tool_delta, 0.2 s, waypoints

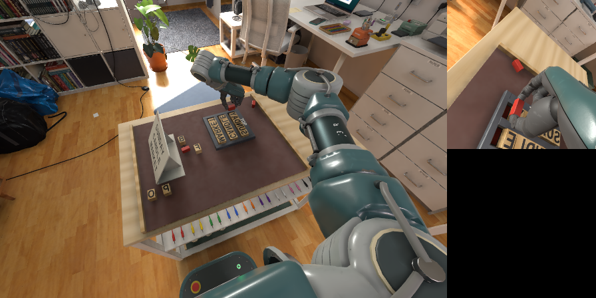R 34 483 569, 0 100 0, 93 0 36, 14, tips 15 26 124, 15 65 125, 7 44 63, -10 42 56, -22 41 51. Base. Camera 550, 0 81 58, 100 0 0

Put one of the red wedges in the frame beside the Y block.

R501501509499500501486t501514496i502486496m500500500r500500500l501499501 B500500500
